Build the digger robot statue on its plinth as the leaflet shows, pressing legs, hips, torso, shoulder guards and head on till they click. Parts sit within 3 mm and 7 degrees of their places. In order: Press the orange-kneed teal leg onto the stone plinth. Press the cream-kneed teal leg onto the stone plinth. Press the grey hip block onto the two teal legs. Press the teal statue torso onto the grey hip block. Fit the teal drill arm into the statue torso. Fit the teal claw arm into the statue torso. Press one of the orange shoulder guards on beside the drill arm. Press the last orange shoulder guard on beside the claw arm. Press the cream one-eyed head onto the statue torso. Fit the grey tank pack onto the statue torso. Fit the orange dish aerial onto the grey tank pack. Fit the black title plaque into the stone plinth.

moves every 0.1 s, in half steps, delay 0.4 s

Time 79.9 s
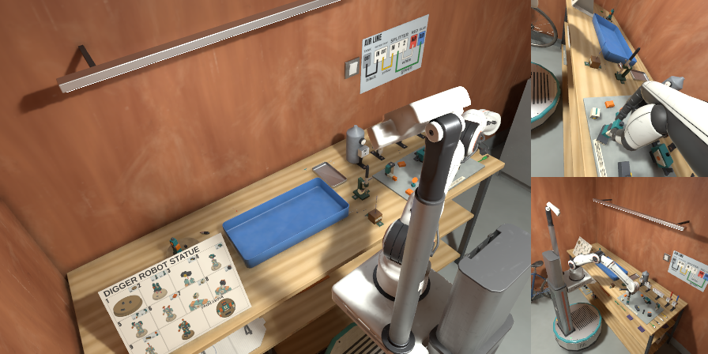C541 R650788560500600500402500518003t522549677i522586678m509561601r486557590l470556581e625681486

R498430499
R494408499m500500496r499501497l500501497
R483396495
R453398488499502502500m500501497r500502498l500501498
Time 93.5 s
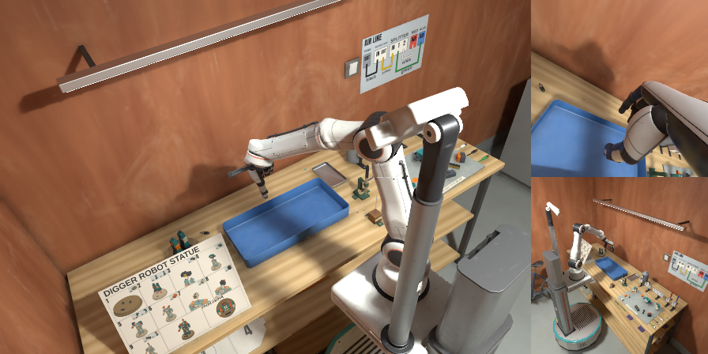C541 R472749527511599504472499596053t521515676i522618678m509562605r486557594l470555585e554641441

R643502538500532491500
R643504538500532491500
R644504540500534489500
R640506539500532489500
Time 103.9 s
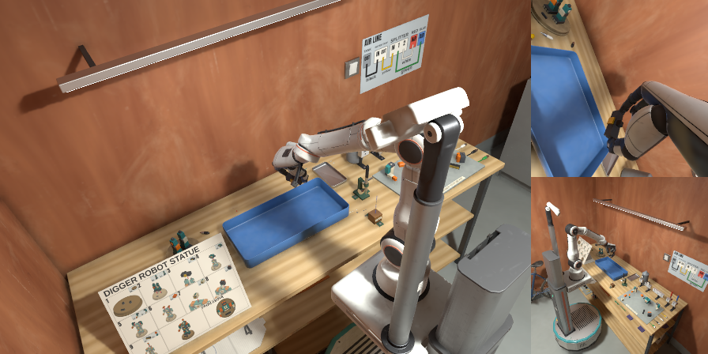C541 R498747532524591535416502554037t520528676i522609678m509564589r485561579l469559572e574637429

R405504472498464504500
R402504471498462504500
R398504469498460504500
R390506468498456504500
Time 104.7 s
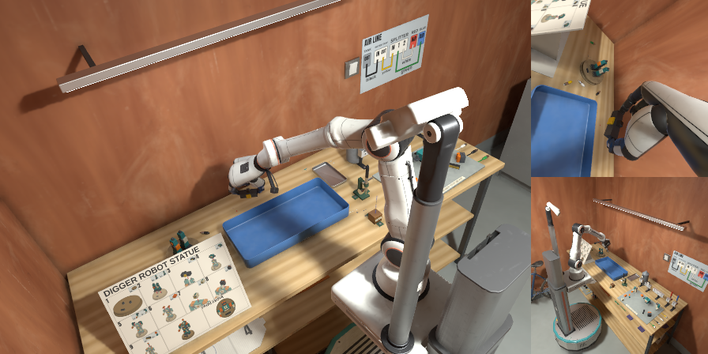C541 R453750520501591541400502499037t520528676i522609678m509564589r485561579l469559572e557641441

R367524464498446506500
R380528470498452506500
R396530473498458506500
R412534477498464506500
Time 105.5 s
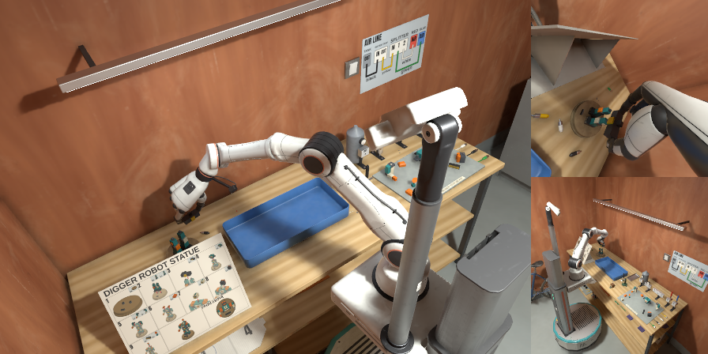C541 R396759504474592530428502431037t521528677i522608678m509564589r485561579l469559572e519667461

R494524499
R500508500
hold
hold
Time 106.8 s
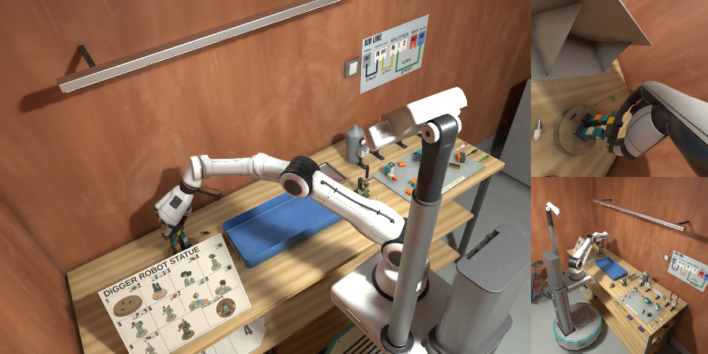C541 R381772500466591523443500418037t521528677i522608678m509564589r485561579l469559572e506689466

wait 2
R502498501
R499500502500502500500
R497504503
R497504503501502503500
R499504502
R500502500
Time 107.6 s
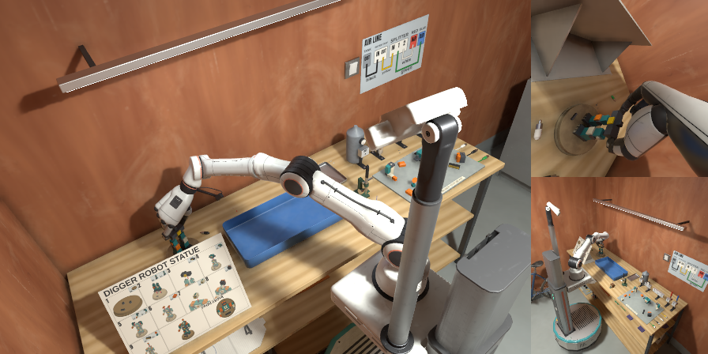C541 R381773500466591523443500418037t521528677i522608678m509564589r485561579l469559572e506689466

R500502500
R500502500
R503504499
R504506500
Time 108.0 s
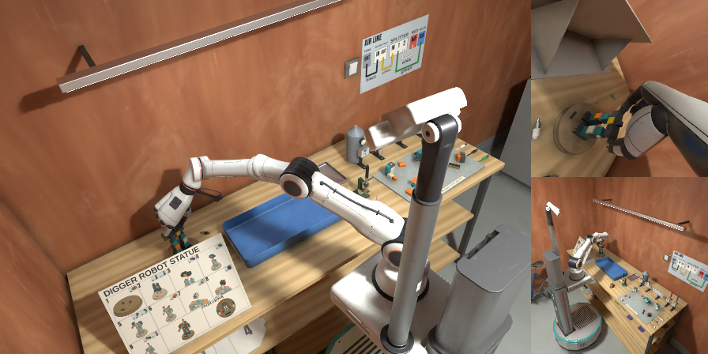C541 R380774501466591524442500418037t521528677i522608678m509564589r485561579l469559572e505690466

R504508500
R503508499
R504512500
R504510500
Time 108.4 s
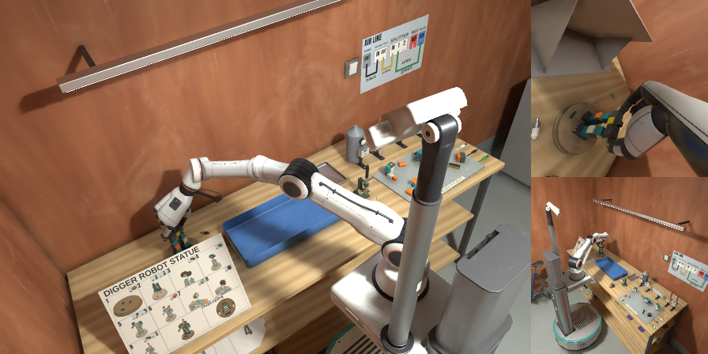C541 R380775501466591524442500418037t521528677i522608678m509564589r485561579l469559572e505692467

R504508500
R504510500
R504514500
R504518500
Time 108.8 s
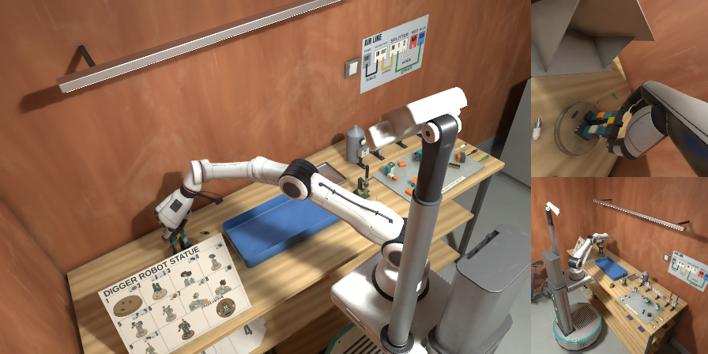C541 R380778501466591524442500418037t521528677i522609678m509564589r485561579l469559572e505692467

R504520500
R504522500
hold
hold
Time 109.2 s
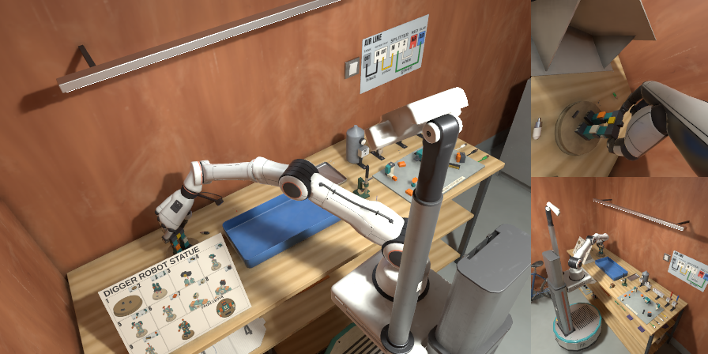C541 R380778501465591524442500419037t520528676i521609678m509564589r485561579l469559572e505692467

R504514500
R504506500
R503500499
R503494499
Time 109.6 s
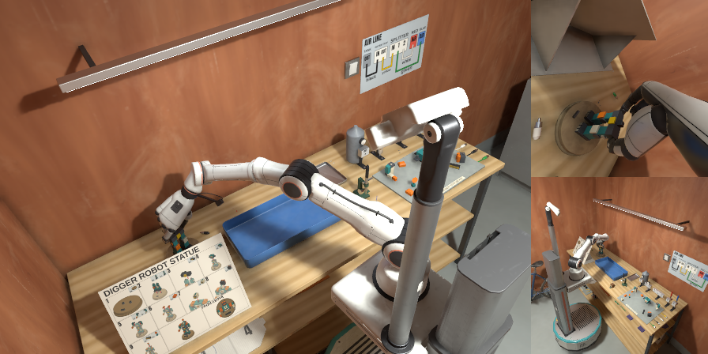C541 R380779501465591524442499419037t519528676i521609678m509564589r485561579l469559572e505693467

R504494500
hold
hold
hold
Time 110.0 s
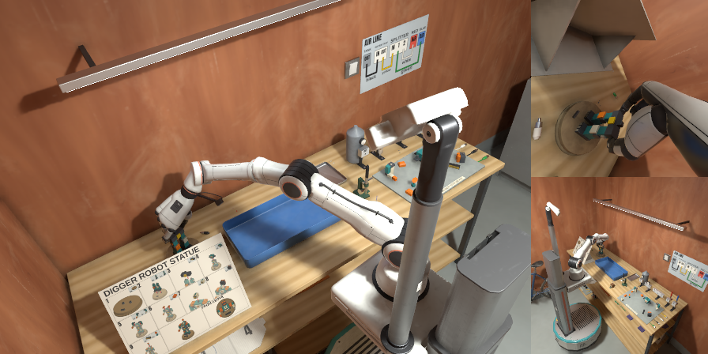C541 R380778501466591524442500419037t520528676i521609678m509564589r485561579l469559572e505693467

R504494500
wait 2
R503494499t501514498i501485498
R503496499t500499500i500499500
Ri500501500
Rt500499500i500501500
Rt500499500i500502500
Rt500498500i500502500
Rt500490500i500508500m500499506r500498505l501498505
Rt501491500i500506500m500498510l500498505
Rt501494500i500502500m500498510r500498509l501498508
R503494499m500500508r500498507
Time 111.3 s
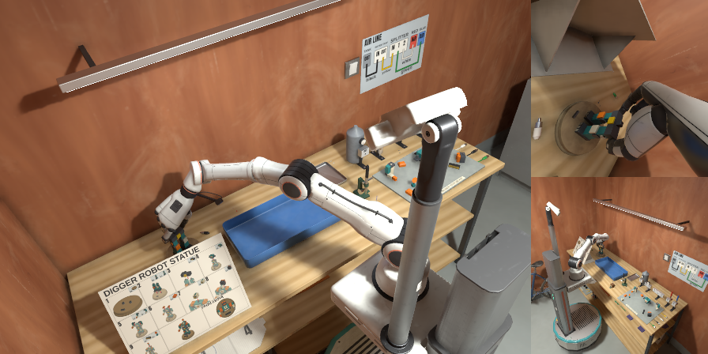C541 R380778501466591524442500418041t520525677i521611678m509564589r485561579l469559572e505692467

R503482499m500500506r500499507l501499506
R503468499t500505500i500498500r500499505l501499504
R506446501500502500500i500495500
R514430504t500505500
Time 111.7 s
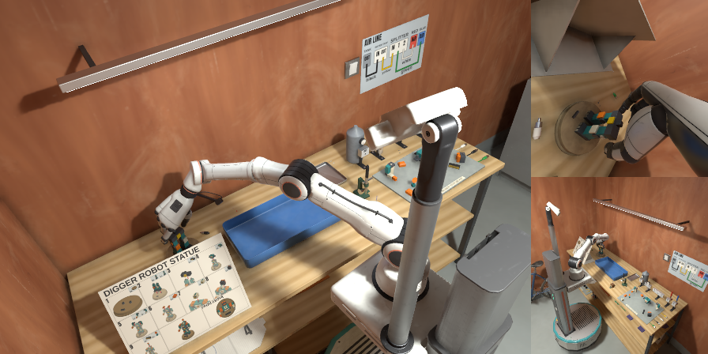C541 R380778501466591524442500418052t521516677i521618678m509561599r486559586l469557578e505693467

R543426516498508499500t500504500i500495500
R574432530499516497500t500504500i500495500
R603440540497522497500t500505499i500494499r500500499l500500499
R620450545497524497500t500501500i500498500r500501500l500501500
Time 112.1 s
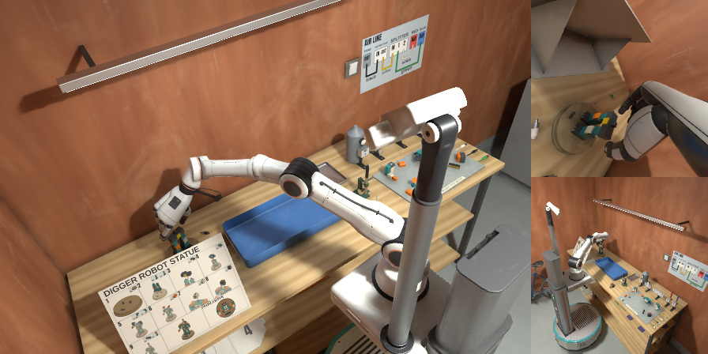C541 R380772501466591524442500419047t521520677i522615678m509561605r486557594l470555584e506690466

R628462551497526497500r500501500l500500501
R630470552496526494500r500500501l500500501
R628476551496526494500
R630480552496526494500
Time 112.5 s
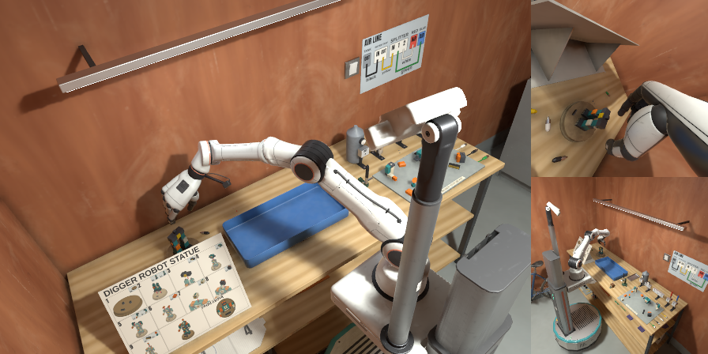C541 R394757507469591527433499425038t521525676i522608678m509561605r486557594l470555584e517671464

R630482552496526494500
R632484553496528494500
R630488552496528494500
R632490553496528494500
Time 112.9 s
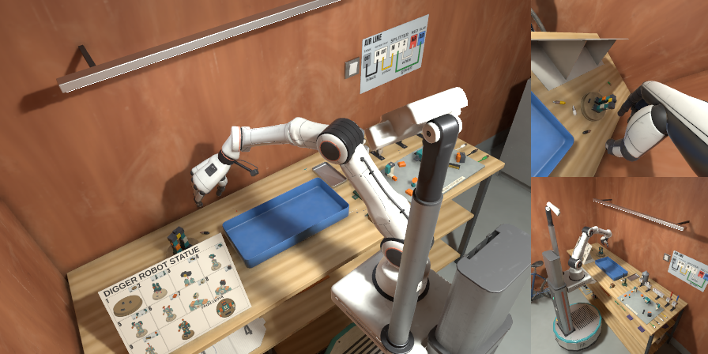C541 R422750518476592530420498440039t521524677i521608678m509561605r486557594l469555585e536655460

R631492555495528496500
R631492555495526496500
R632496553496526494500
R634496554496528494500
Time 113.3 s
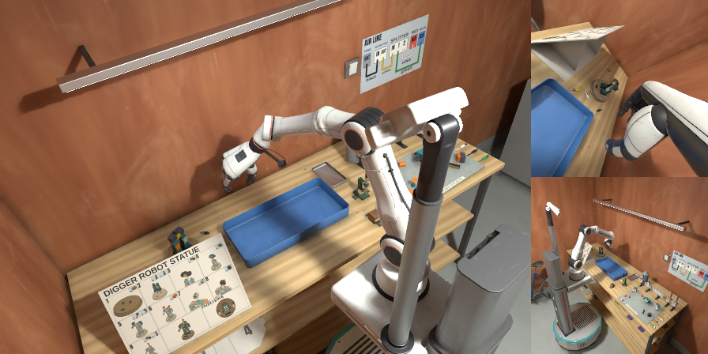C541 R450747529483593532410498457039t521524677i521608678m509561605r486557594l469555585e551646456

R631498555497528497500
R633500555497528497500
R631502555495528496500
R631502555495528496500
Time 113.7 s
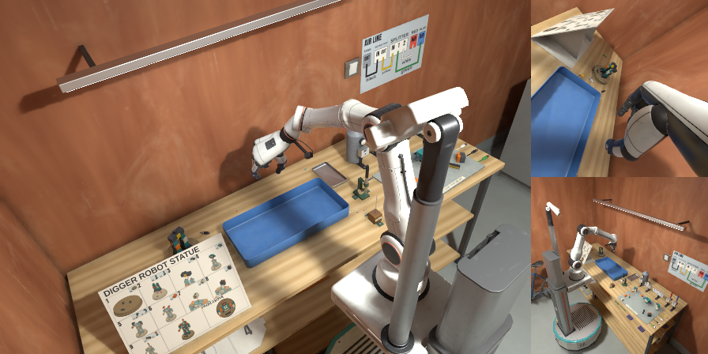C541 R479746541491595531403498476039t521524677i521608678m509561605r486557594l469555585e563642451

R633504555497528497500
R633506555497528497500
R631508555497528497500
R631508555497528497500
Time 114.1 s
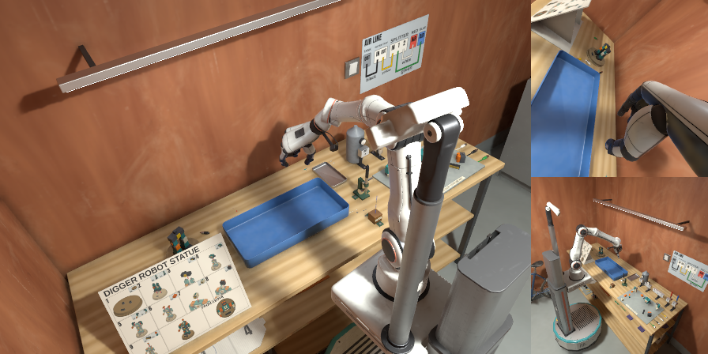C541 R508745552497596529400498497039t521524677i521608678m509561605r486557594l469555585e570641449

R633508555497528497500
R633510555496528498500
R633514555496528498500
R634516554496526498500
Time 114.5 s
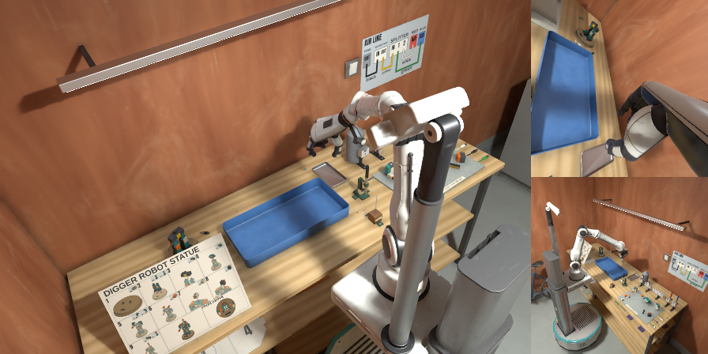C541 R536747564503596526402498517039t521524677i521608678m509561605r486557594l469555585e575641452

R631516555498526499500
R631518555499528497500
R632522553499528497500
R632524553498528499500
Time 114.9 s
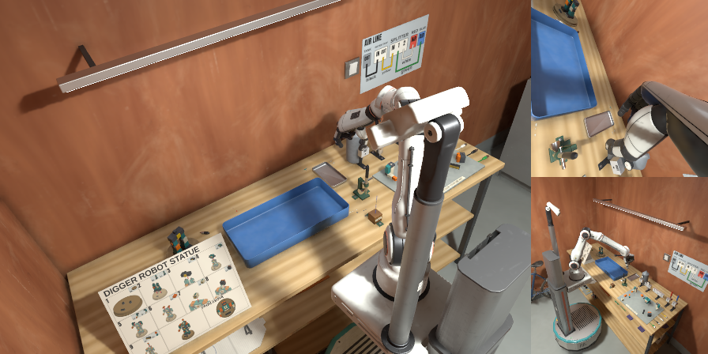C541 R565749575507597522407499537039t521524677i521608678m509561605r486557594l469555585e581644460

R627528553498528499500
R629532554500528500500
R627536553500526500500
R626540550500526500500
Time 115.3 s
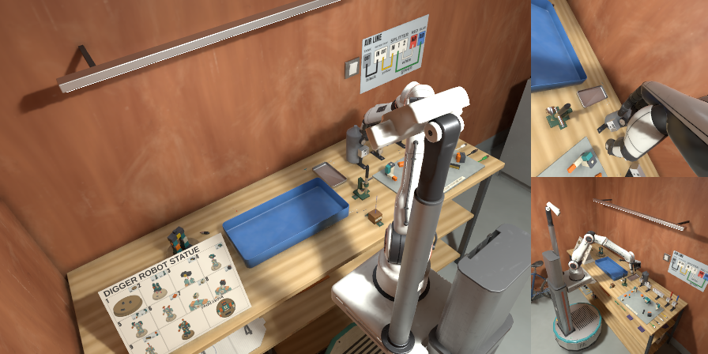C541 R594753587511598517417499555039t521524677i521608678m509561605r486557594l469555585e590650470

R625548550500526500500
R619556547501524498500
R602564542503522499500
R585570535503518499500
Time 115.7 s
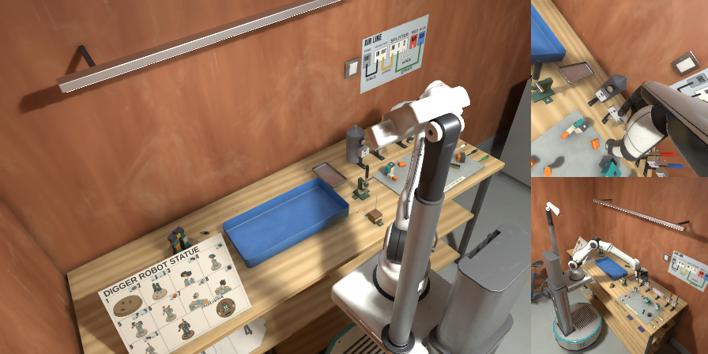C541 R622760598512599512429500571039t521524677i521608678m509561605r486557594l469555585e601661482

R561568524503512499500
R535560515503508497500
R517544507
R506528502
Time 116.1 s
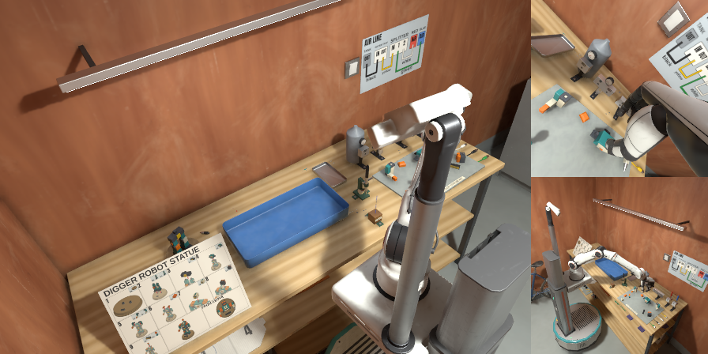C541 R647772608512599508443500582039t521524677i521608678m509561605r486557594l469555585e613679492

R502512501
hold
hold
hold
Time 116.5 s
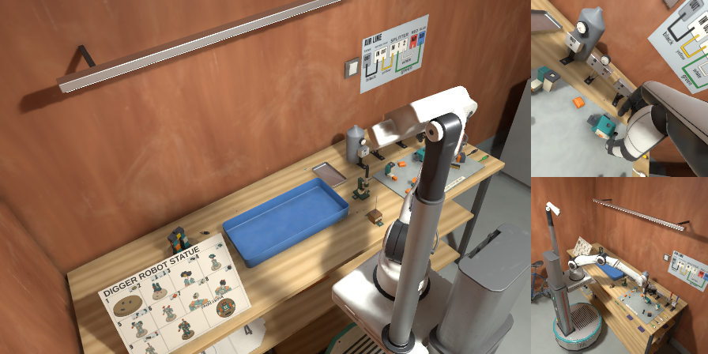C541 R656785611512599507449500586039t521524677i521608678m509561605r486557594l469555585e619691496

hold
hold
R497498497
R495500496
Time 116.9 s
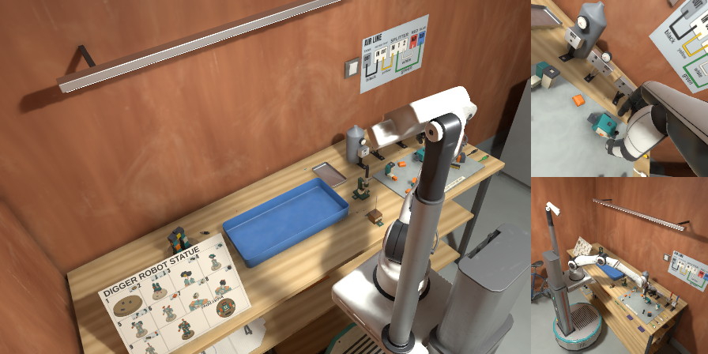C541 R656786612513599508449500586039t521524677i521608678m509561605r486557594l469555585e619691496

hold
hold
hold
R493506495
R488516493
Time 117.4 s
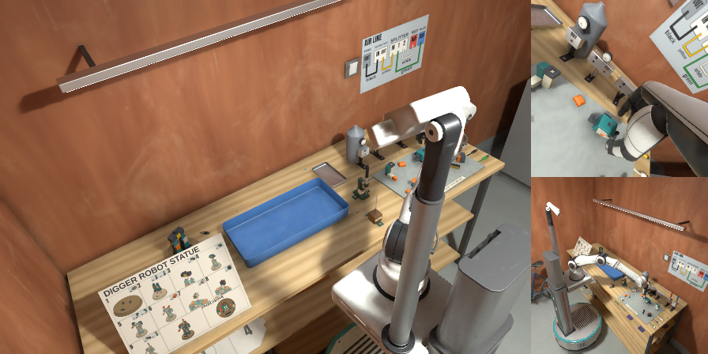C541 R656787612513599508449500586039t521524677i521608678m509561605r486557594l469555585e619691496

R485524494
R491524496
R495522496
R499520497t500504500i500497500
R499514497t500506500i500495500
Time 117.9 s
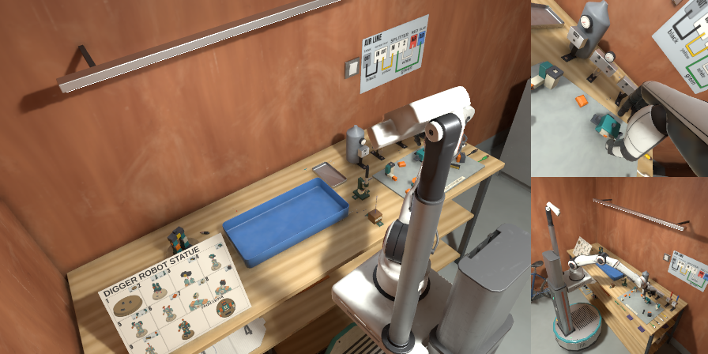C541 R654790611513599508448500586039t521524677i521608678m509561605r486557594l469555585e618690496

R499508497t500506500i500495500
R499502497t500505500i500495500
Rt500505500i500499500
Rt500504500
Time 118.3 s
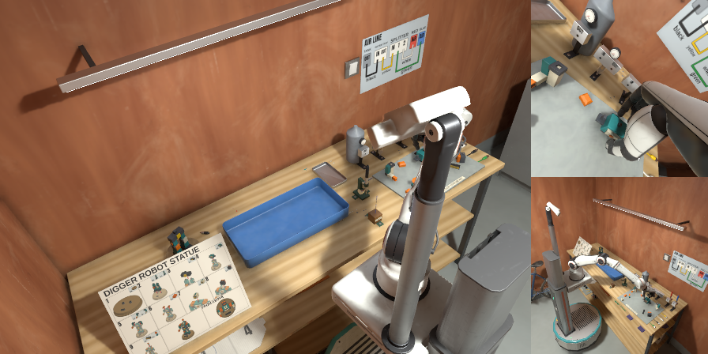C541 R653795611513599508448500586036t521526677i522606678m509561605r486557594l469555585e618692497

Rt500504500
Rt500504500
Rt500505499i500494499r500500499l501500499
Rt500505499i500492499m500500498r500500497l501500498
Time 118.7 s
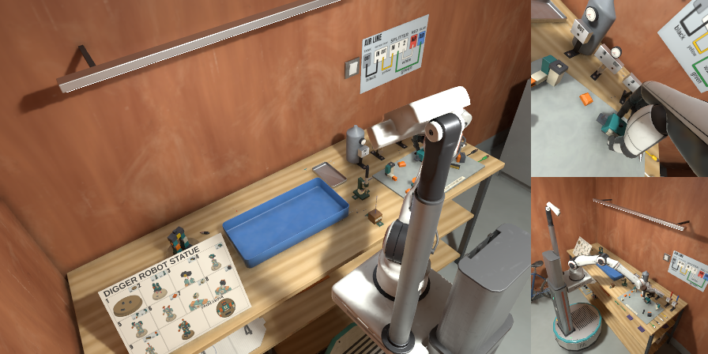C541 R653795611513599508448500586028t521533677i522603678m509561605r486557594l469555585e618692497

Rt501506498i501491498m500500496r500500496l501501497
Rt501504499i501492499r500501496l500501497
Rt501506499i501493499m500500498
Rt500507499i501492499m500500498r500501498l500500498
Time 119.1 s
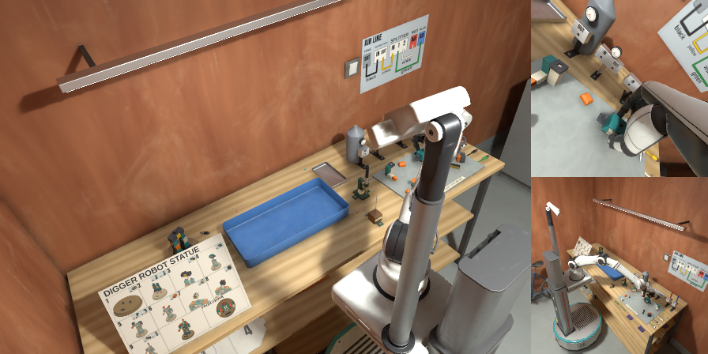C541 R653796611513599508448500586025t521536677i521603678m509561605r486557594l470555585e618692497

Rt500508499i501491499r500500498
Rt500509498i501490498m500501498l501500498
Rt500510498i501489498m500501498r500500498
Rt501512498i501488498
Rt501513497i501487497m500500498l500501499
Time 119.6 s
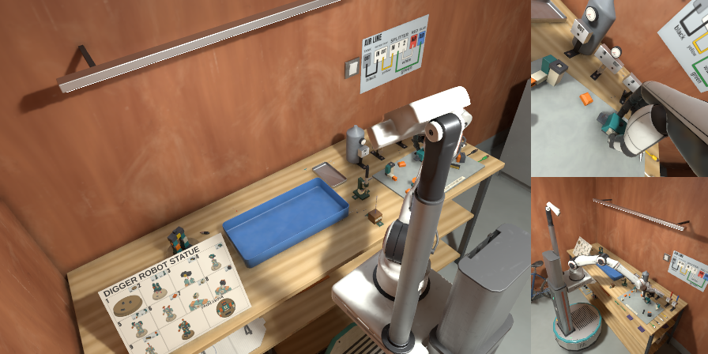C541 R653795611513599508448500586023t522537676i522601678m509561600r486558588l470556580e618692497

Rt501514497i502486497r500501499
Ri502485497r500501498l500500499
Rt501515496i502484497m500500499l500500499
Rt501517496i502483497m500500498
hold
Rt501518496i502481496r499501499l501501499
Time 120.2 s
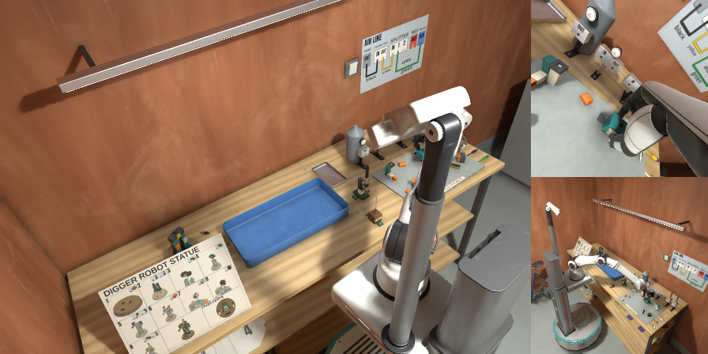C541 R653796611513599508448500586023t522537676i521600678m509562597r486558586l470557578e618692497

Rt501519495i502480495m500500499r499501498l501501498
R499496497t502520495i503479495
R499484497t502521495m500501498
R499468497t502523494i503478494r500501499
R493444497i503477494l500500499
R482426492t502524493i503476493m500500499r500501498
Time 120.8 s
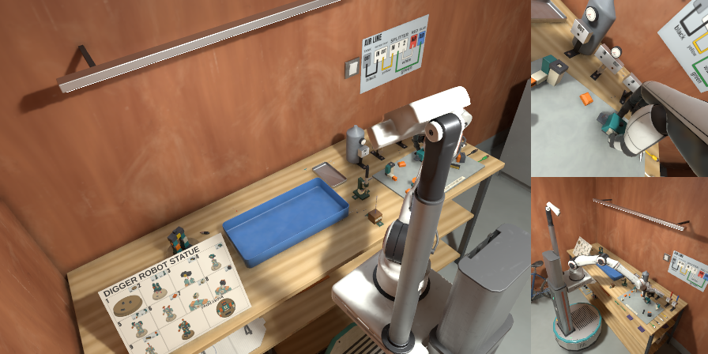C541 R653796611513599508448500586022t521537676i521600678m509562594r486559584l469558576e618692497

R461408483500498500500t502526493i503475494l500500499
R442402473i503474493m500500498
R417404464500496500500t503527492i503473493r500500499l501501499
R400412459497494501500t502528492i503472492
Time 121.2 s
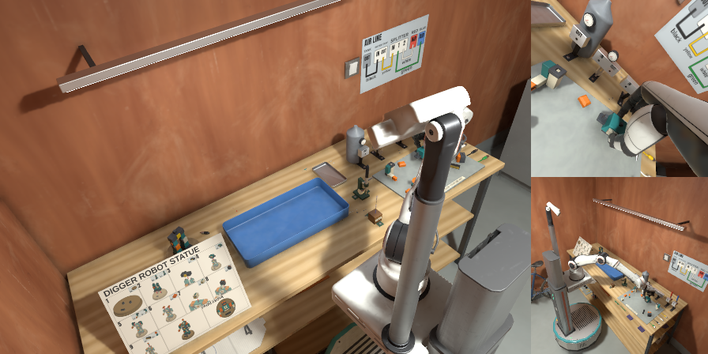C541 R653790610513599508448500586023t521537676i522599678m509563593r486560583l469558575e617689496

R387422453497494501500t503529491i504471492m500500499r500501498l500501499
R382432451497494501500
R377440447497494501500
R375448446497494501500
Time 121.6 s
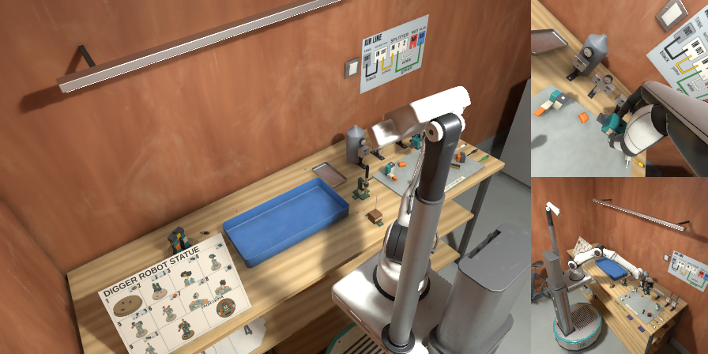C541 R641770606513599510447499585023t521537676i522599678m509563591r486560581l469559574e609671488

R371454446497494503500
R371458446497494503500
R371462446497494501500
R372466444497492501500
